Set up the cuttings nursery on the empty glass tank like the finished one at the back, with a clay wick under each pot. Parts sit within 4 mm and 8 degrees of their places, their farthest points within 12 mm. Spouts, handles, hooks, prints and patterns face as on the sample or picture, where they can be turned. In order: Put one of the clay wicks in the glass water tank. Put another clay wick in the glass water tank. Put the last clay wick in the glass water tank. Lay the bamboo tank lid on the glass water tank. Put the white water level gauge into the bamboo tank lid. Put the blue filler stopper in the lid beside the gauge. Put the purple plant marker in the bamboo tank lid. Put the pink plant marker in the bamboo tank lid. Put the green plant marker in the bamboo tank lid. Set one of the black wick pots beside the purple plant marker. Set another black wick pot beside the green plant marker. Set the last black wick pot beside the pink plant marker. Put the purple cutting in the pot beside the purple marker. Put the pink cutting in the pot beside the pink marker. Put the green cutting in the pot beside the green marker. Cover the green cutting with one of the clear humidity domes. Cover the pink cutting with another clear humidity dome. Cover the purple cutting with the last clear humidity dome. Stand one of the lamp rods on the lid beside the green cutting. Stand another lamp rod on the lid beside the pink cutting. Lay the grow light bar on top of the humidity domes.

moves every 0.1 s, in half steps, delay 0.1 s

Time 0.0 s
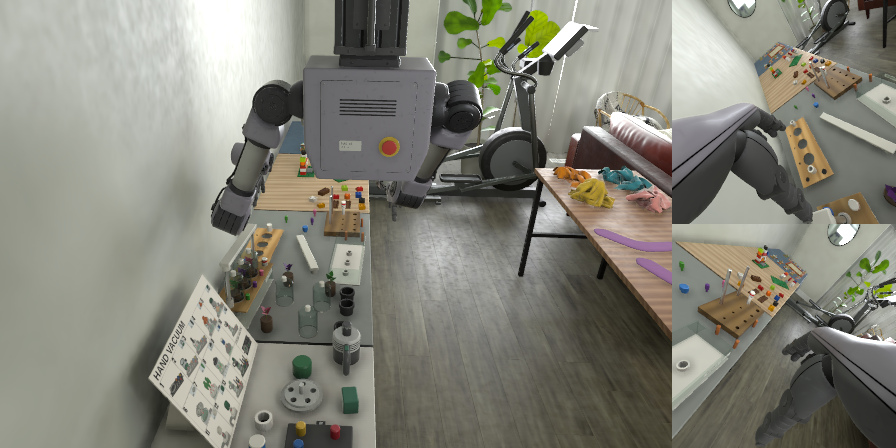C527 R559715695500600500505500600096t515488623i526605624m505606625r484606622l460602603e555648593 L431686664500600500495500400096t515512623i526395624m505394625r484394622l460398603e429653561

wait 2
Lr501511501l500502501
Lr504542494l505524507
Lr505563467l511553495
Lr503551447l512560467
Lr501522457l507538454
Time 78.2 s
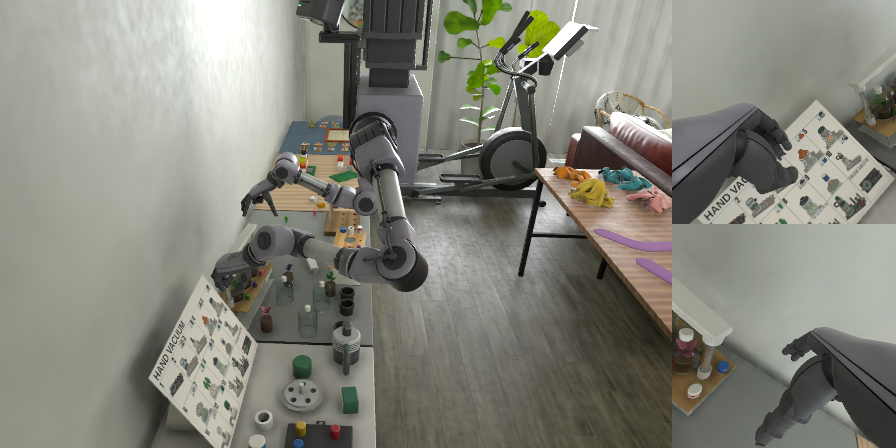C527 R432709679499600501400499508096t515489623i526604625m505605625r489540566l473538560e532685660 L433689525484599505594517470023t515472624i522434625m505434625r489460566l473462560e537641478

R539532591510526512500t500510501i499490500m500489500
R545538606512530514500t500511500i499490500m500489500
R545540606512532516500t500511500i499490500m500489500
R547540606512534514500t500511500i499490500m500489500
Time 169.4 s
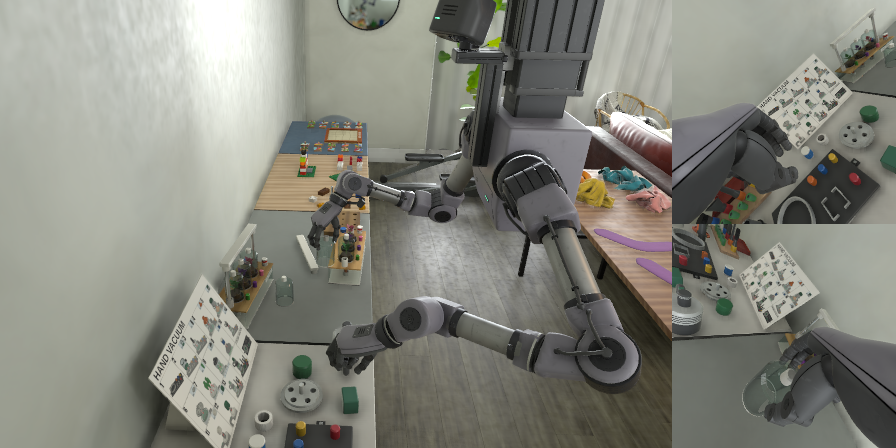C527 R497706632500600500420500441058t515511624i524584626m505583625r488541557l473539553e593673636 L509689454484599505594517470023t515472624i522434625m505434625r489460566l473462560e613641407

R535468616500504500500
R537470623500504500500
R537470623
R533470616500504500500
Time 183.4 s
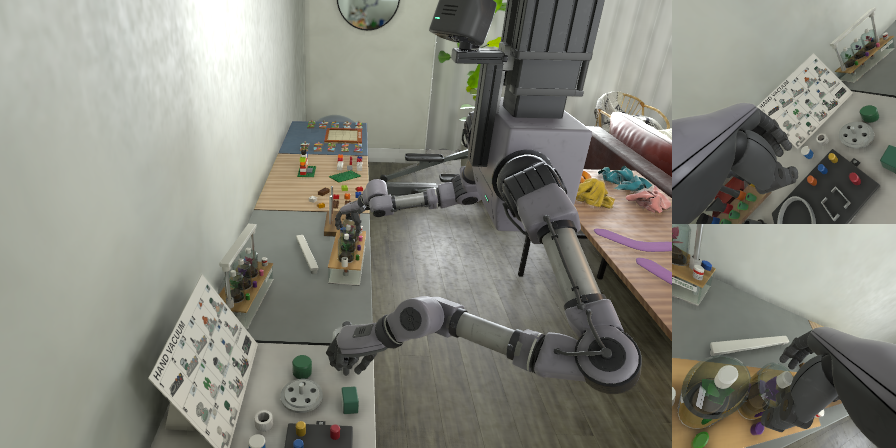C527 R515726682497600506420494560071t515504624i524590625m505589625r489540564l473538558e615666647 L509689454484599505594517470023t515472624i522434625m505434625r489460566l473462560e613641407

R500432502
R500446500500500500500r500500501
R500468498
R500488498
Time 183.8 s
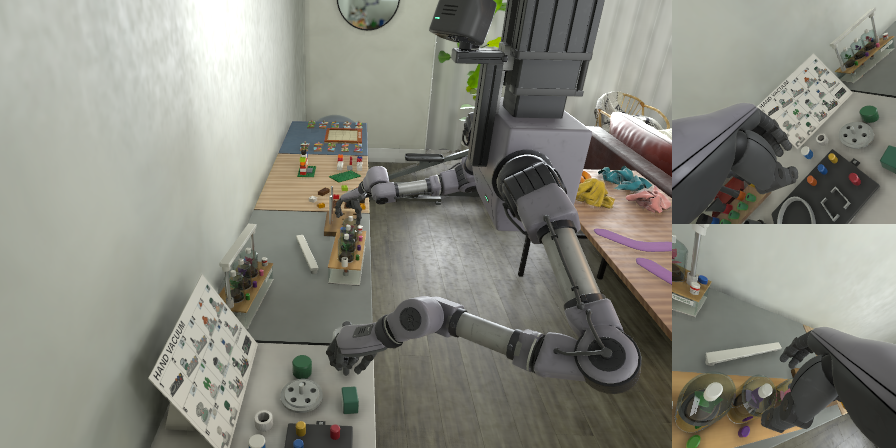C527 R515714682497600506420494560072t515503624i524590625m505590625r489540566l473538559e617658655 L509689454484599505594517470023t515472624i522434625m505434625r489460566l473462560e613641407

hold
hold
hold
B499497501
B497490504
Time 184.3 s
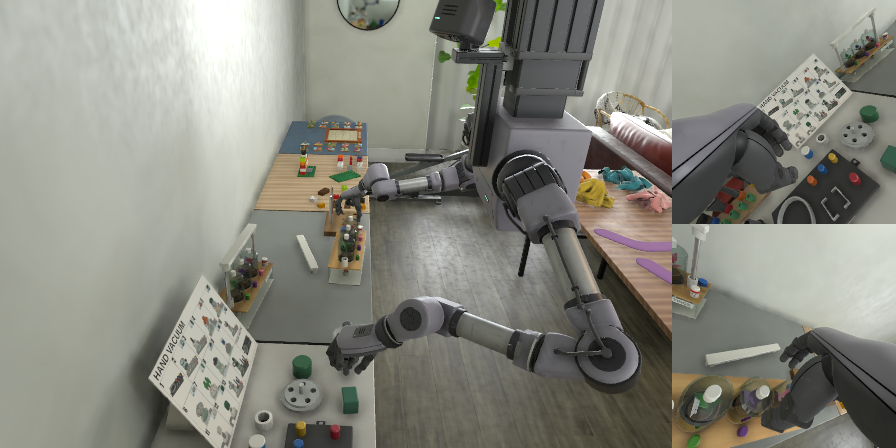C527 R515713682497600506420494560072t515503624i524590625m505590625r489540566l473538559e617658655 L509689454484599505594517470023t515472624i522434625m505434625r489460566l473462560e613641407

B495479509
B492469514
R499498504 B490460517
B488452520
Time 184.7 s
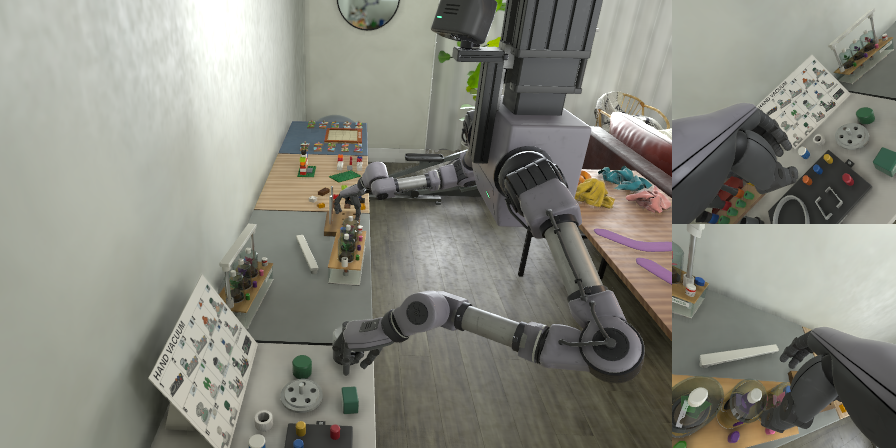C527 R513713689497600506419494558072t515503624i524590625m505590625r489540566l473538559e617658667 L515689461484599505595517473023t515472624i522434625m505434625r489460566l473462560e622641419

B486444524
B485439526
B484436527
B485436527
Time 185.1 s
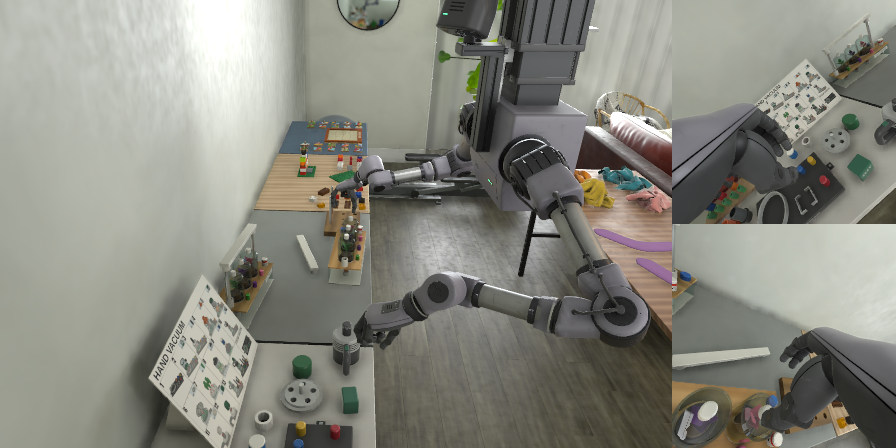C527 R510713706497600506415494552072t515503624i524590625m505590625r489540566l473538559e614658693 L528689479483599504597517480023t515472624i522434625m505434625r489460566l473462560e638641446

B485435528
B485437527
B485441525
B487446524
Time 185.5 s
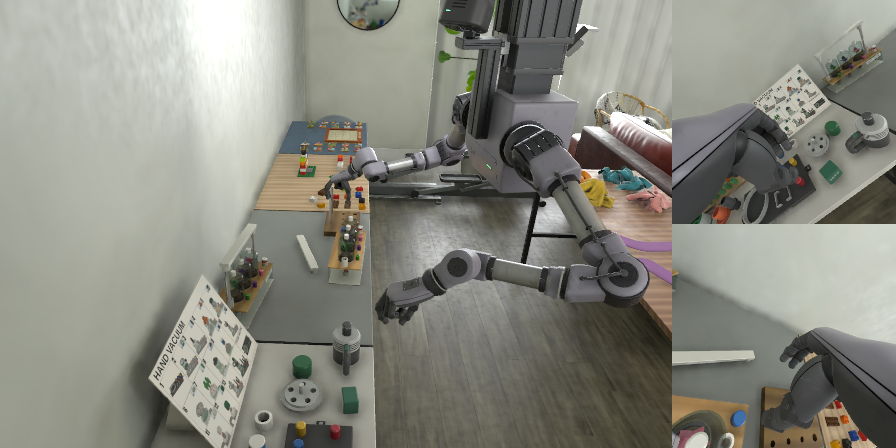C527 R503713725496600506411494544072t515503624i524590625m505590625r489540566l473538559e609658720 L540689499483599502598517488023t515472624i522434625m505434625r489460566l473462560e653641476

B489452521
B490460517
B492470513
B494479509
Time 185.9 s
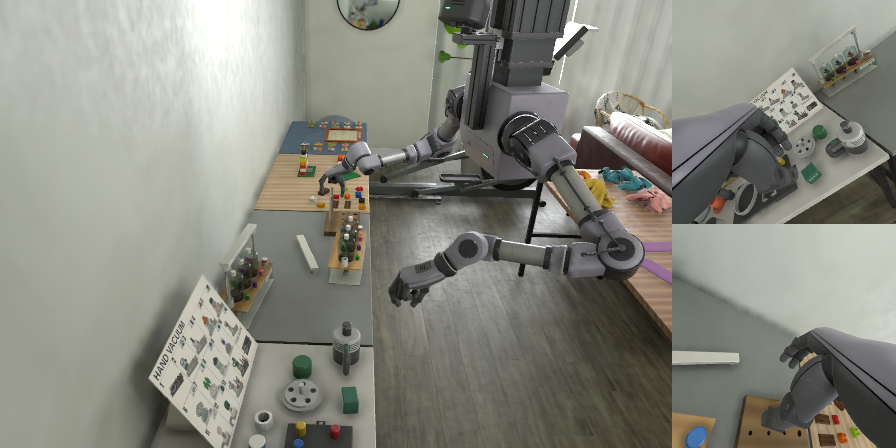C527 R498713738496600505408494539072t515503624i524590625m505590625r489540566l473538559e604658737 L549689516483599501598517495023t515472624i522434625m505434625r489460566l473462560e661641496

B497490504
hold
hold
hold
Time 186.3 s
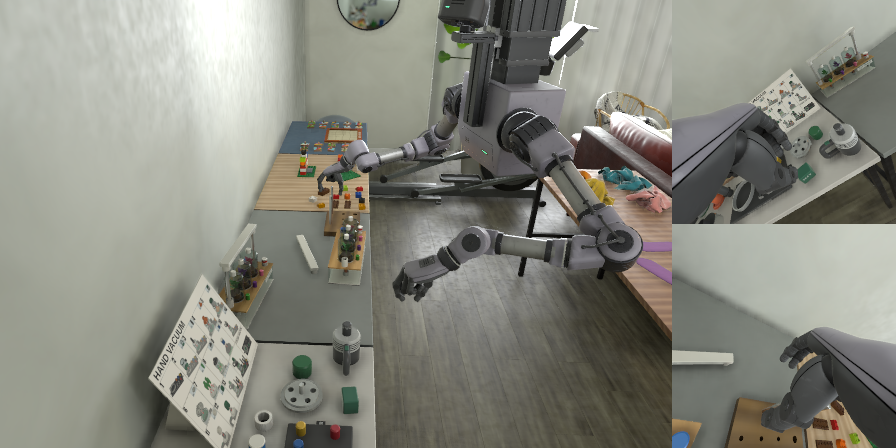C527 R497713740496600505408494538072t515503624i524590625m505590625r489540566l473538559e603658740 L550689518483599501598517495023t515472624i522434625m505434625r489460566l473462560e662641499

hold
hold
R500500502t500501500i500499500
R499504520498504500500t500504500i500496500m500496500
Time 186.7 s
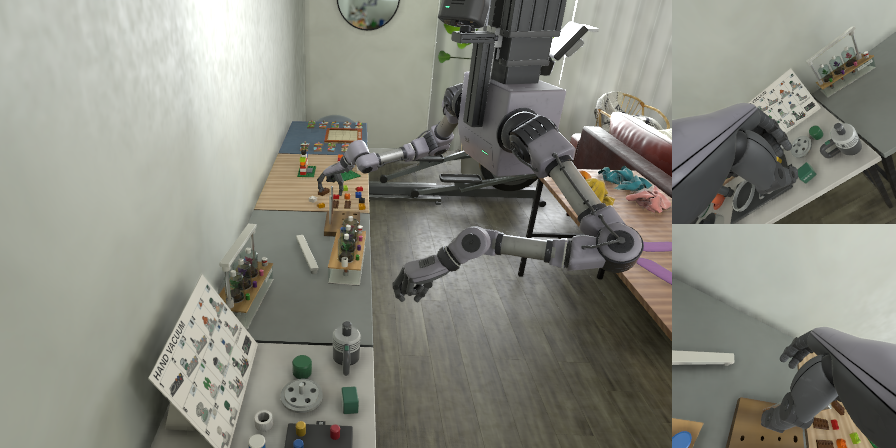C527 R497713740496600505408494538071t515503624i524590625m505590625r489540566l473538559e603658740 L550689518483599501598517495023t515472624i522434625m505434625r489460566l473462560e662641499

R500510542496512497500t500508500i499493500m500493500
R499520575495520495500t500510500i499490500m500490500
R496528592495522495500t500511500i499489500m500489500
R497534574494518497500t500511500i499489500m500489500
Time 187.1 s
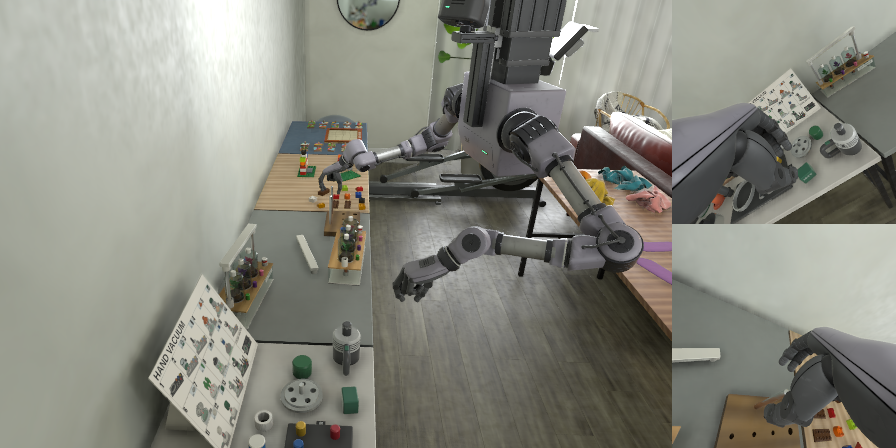C527 R497718756499600501414499551048t515515624i523578625m505578625r489540566l473538559e600655742 L550689518483599501598517495023t515472624i522434625m505434625r489460566l473462560e662641499

R498536544496512497500t500510500i499489500m500489500
R500524516t500509500i499489500m500489500
Rt500509500i500495500m500495500
R500502502t500503500i500496500m500496500
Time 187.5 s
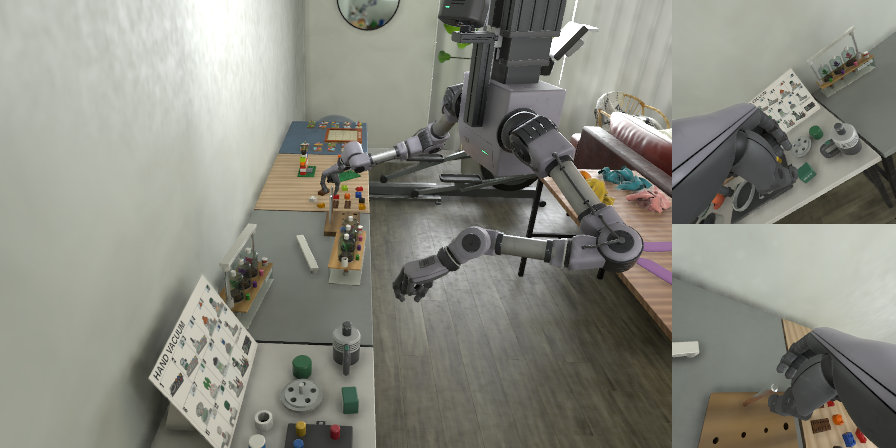C527 R497722760500600500416500554027t515525624i522567625m505567626r489540566l473538559e598657740 L550689518483599501598517495023t515472624i522434625m505434625r489460566l473462560e662641499

Rt500503500
Rt500502499i500497499m500497499r500500499
Rt500501500i500499500m500499500r500500499
R500502500t500501500i500499500m500499500r500500499
R500518498t500505499i500498500m500497499r500500499l500500499
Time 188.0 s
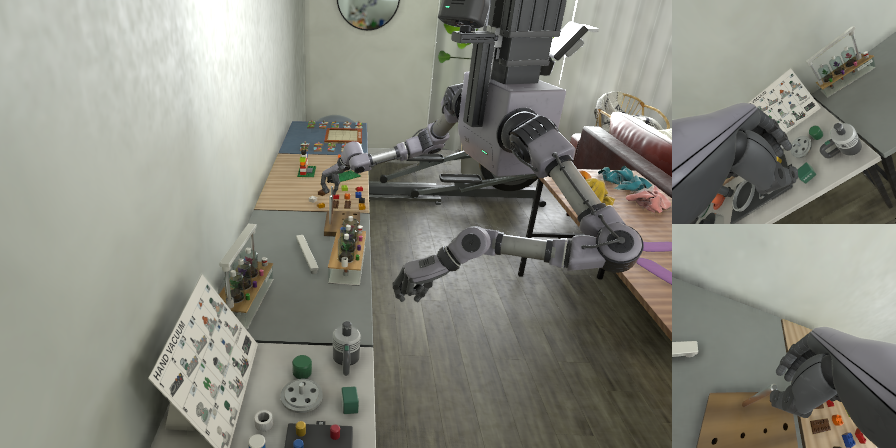C527 R497722760500600500416500554022t515528624i522564625m505565625r489540565l473538559e598657740 L550689518483599501598517495023t515472624i522434625m505434625r489460566l473462560e662641499

R500536498500502500500t500501500i500501500m500501500r500500501l500500501
R500552500i500501500m500501500
R500562500l500500501
R500558500
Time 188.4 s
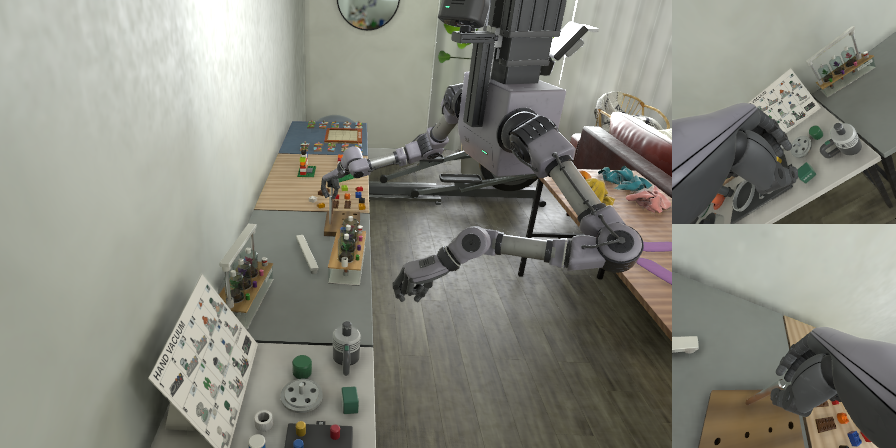C527 R497731760501600500416501554020t515530624i522565625m505565625r489540566l473538560e595664733 L550689518483599501598517495023t515472624i522434625m505434625r489460566l473462560e662641499

R500550500t500501500i500499500m500499500
R500528500t500504500i500495500m500495500
R500510500
Rt500504500i500495500m500495500
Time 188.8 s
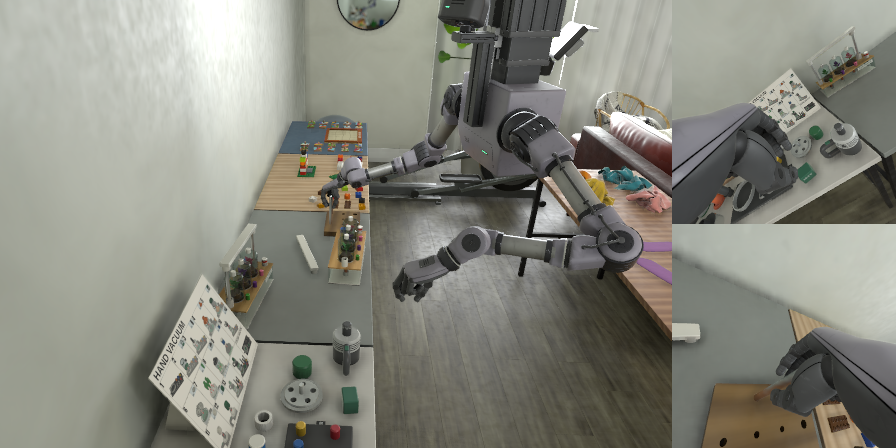C527 R497740760500600500416500554014t515532624i522561625m505561625r489540566l473538560e593667728 L550689518483599501598517495023t515472624i522434625m505434625r489460566l473462560e662641499

Rt500504500i500495500m500495500
Ri500495500m500495500
R500494500t500504500i500495500m500495500
R500478500t500499500i500499500m500495500
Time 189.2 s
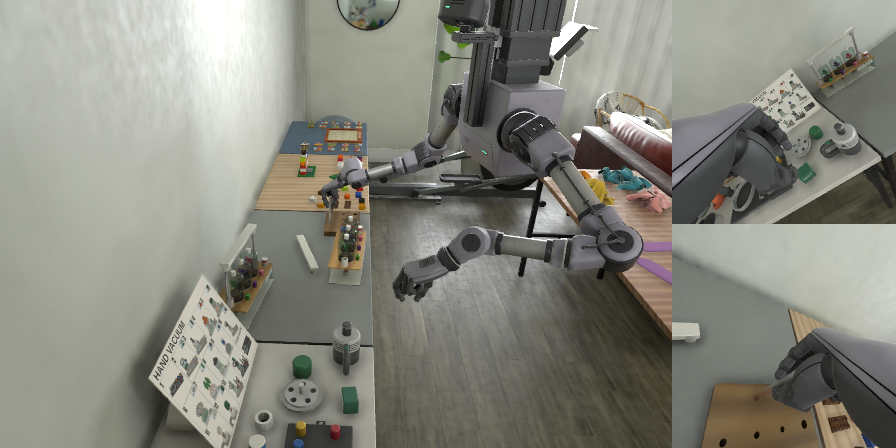C527 R497740760500600500416500554007t515535624i521557626m505556625r489540566l473538560e593667728 L550689518483599501598517495023t515472624i522434625m505434625r489460566l473462560e662641499

R500456500t500503499i500498499m500499499
R496426489502498502500t500508497i500496498m500498498r500500498l500500498
R490406472501496504500t501510497r500500497
R480416442503492508500l500500497
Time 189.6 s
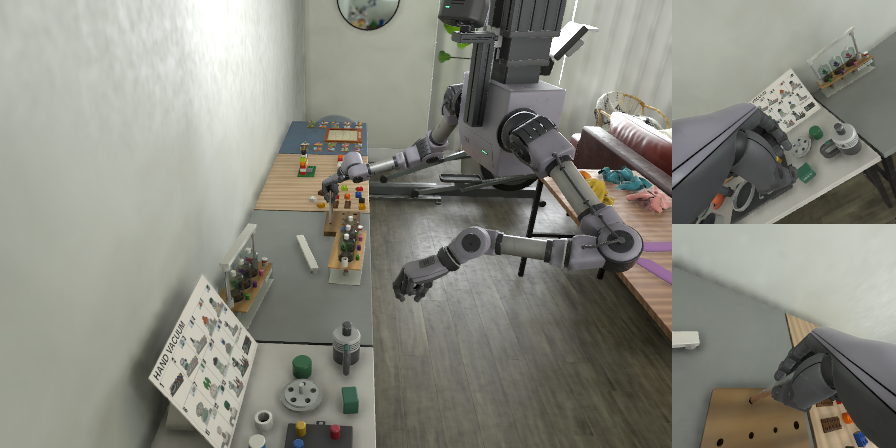C527 R496727758499600501416498554005t515535624i521556625m505555625r489540565l473538559e598661737 L550689518483599501598517495023t515472624i522434625m505434625r489460566l473462560e662641499

R468436412504488511500t501509497i500496498m500496498r500500497
R463454393504484513500t501510497i500495498m500495498r500500497l500500498
R460462389506484515500l500500498
R462466387506484515500i500494498r500500497l500500498
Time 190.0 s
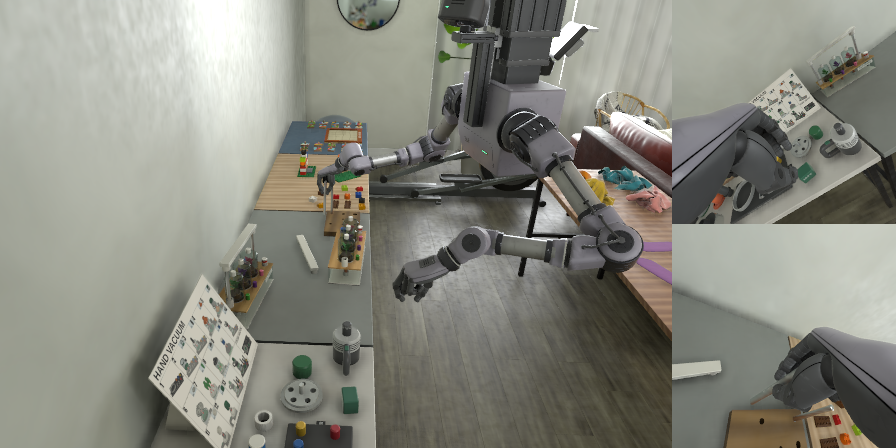C527 R489714739490599504411489545004t515537624i521556625m505555625r489540561l473538556e597667729 L550689518483599501598517495023t515472624i522434625m505434625r489460566l473462560e662641499

R466466388506482513500l500500498
R474466389506476511500r500501497l500501498
R482464386505472509500
R497462386505466505500r500501498l500501498
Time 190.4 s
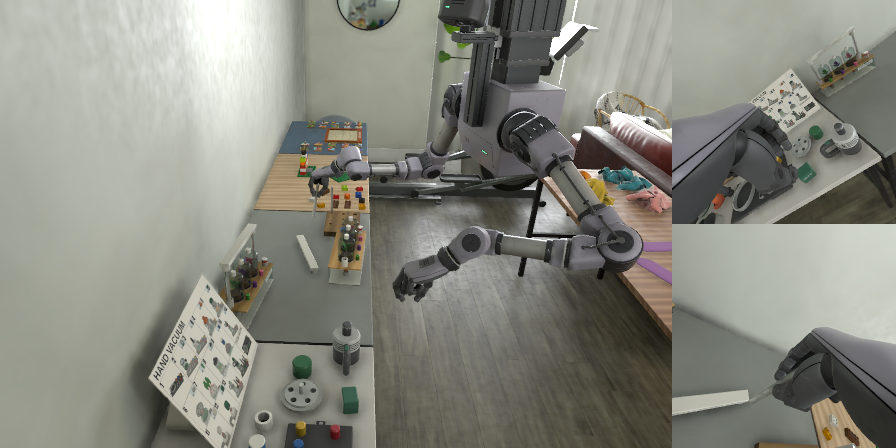C527 R481705711479598507406478527004t515537624i521556625m505555625r488541558l473539553e595677711 L550689518483599501598517495023t515472624i522434625m505434625r489460566l473462560e662641499

R509462386506460503500
R524462390504452499500
R538462392503446492500r500501499l500501499
R551462400504442488500
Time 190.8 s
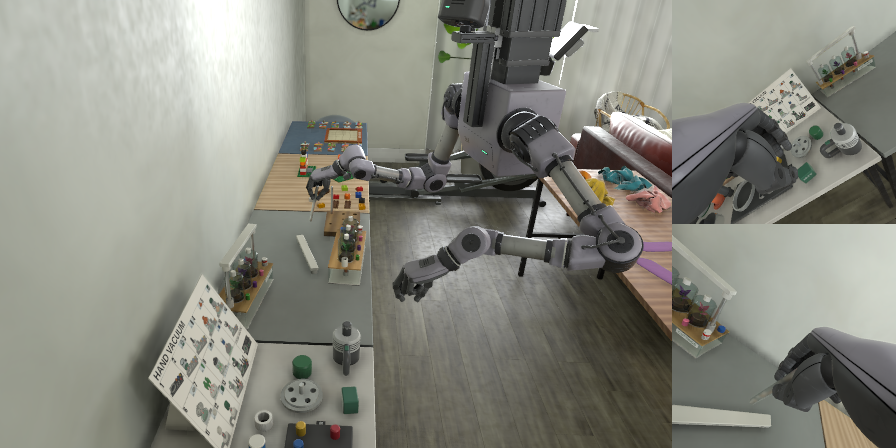C527 R486697687478598504403478493004t515537624i521556625m505555625r488542557l472539552e596682698 L550689518483599501598517495023t515472624i522434625m505434625r489460566l473462560e662641499

R560462406502438486500
R570464409503436482500
R574466410505434481500
R574480412505434481500
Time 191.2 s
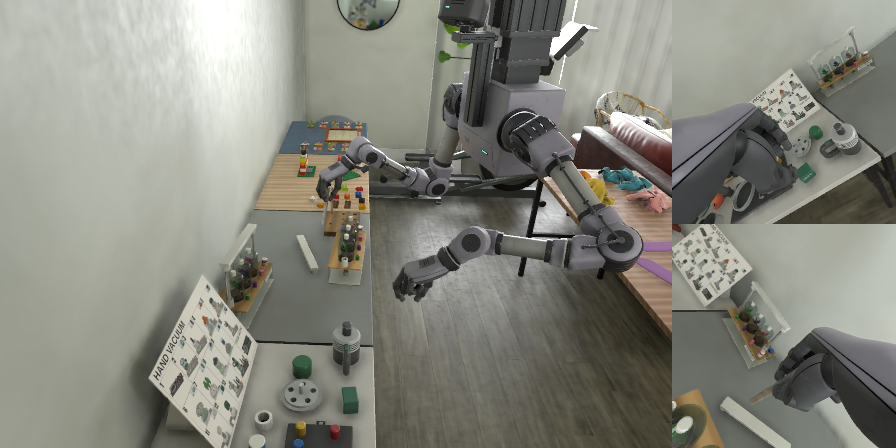C527 R498690669487599500412488455004t515537624i521556625m505555625r488542556l472540551e595684690 L550689518483599501598517495023t515472624i522434625m505434625r489460566l473462560e662641499

R569498415505438481500
R554534433502452484500
R535566457502468488500
R521588481501482492500
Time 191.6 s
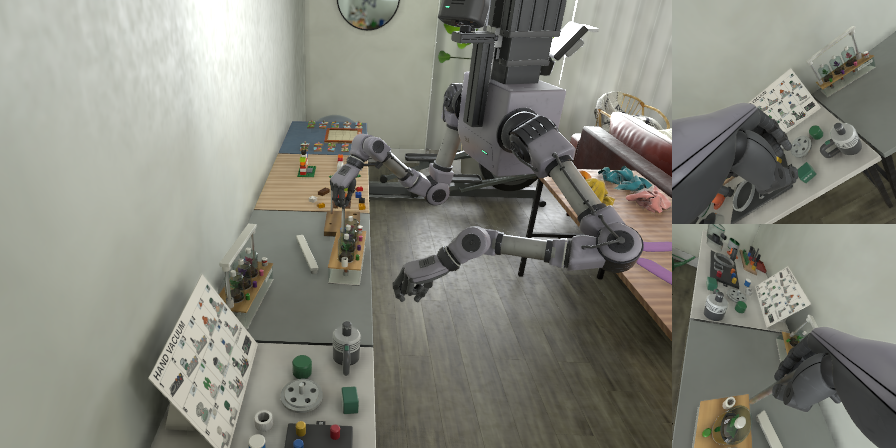C527 R511693653498600500436499424004t515537624i521556625m505555625r488542556l472540551e596685676 L550689518483599501598517495023t515472624i522434625m505434625r489460566l473462560e662641499

R507590493
R504578501
R502558500
R500532500
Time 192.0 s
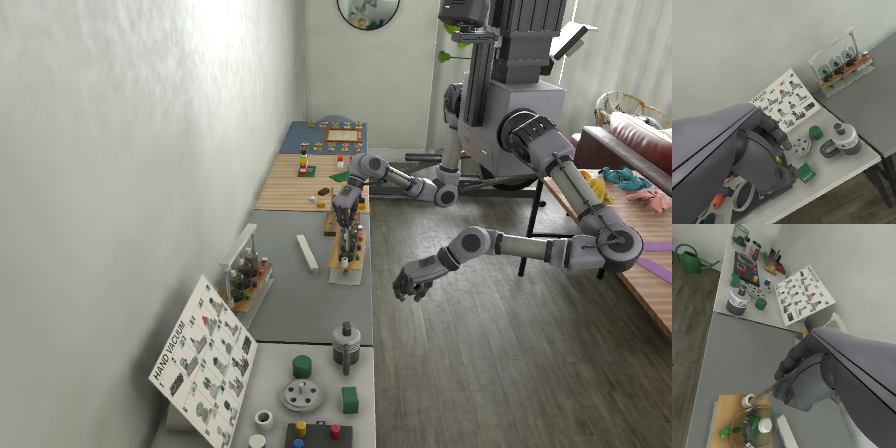C527 R513711652500600500440500420004t515537624i521556625m505555625r488542556l472540551e602685677 L550689518483599501598517495023t515472624i522434625m505434625r489460566l473462560e662641499

R500512500
hold
hold
hold
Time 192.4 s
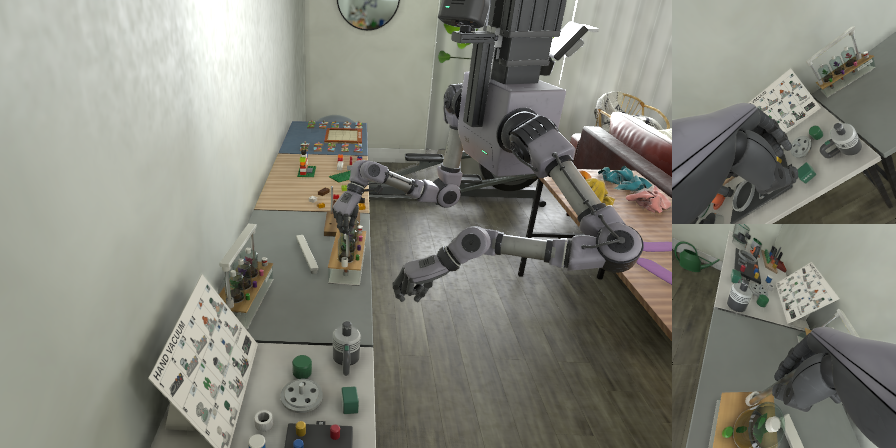C527 R513713652500600500439500420004t515537624i521556625m505555625r488542556l472540551e603685677 L550689518483599501598517495023t515472624i522434625m505434625r489460566l473462560e662641499

R498500500
R496502499498500502500i500495499m500495497r500501500
R494504497495500503500
R494506497495500503500
R494506497497500504500t500508498i500496499
